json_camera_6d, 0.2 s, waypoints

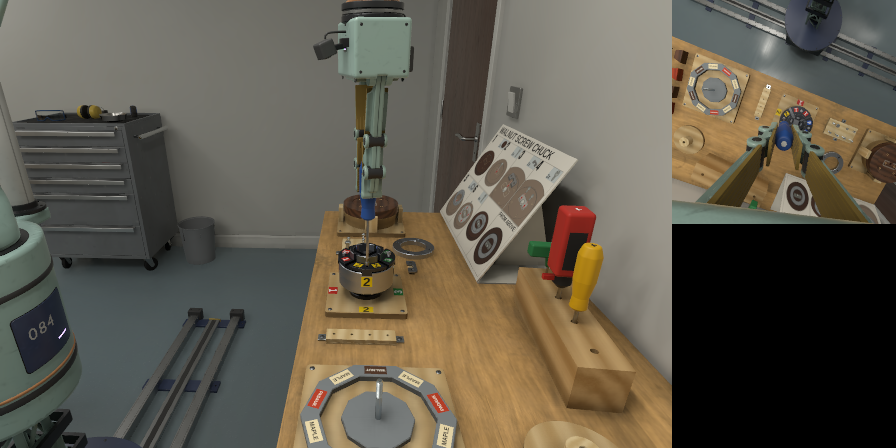R 54 -72 693, 1 93 38, -19 -37 91, 25. Camera 432, 0 -93 -38
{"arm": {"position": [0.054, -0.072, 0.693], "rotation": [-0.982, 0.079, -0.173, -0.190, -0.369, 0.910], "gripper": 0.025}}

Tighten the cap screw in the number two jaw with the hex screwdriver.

{"arm": {"position": [0.056, -0.078, 0.690], "rotation": [-0.858, 0.195, -0.475, -0.514, -0.323, 0.795], "gripper": 0.000}}
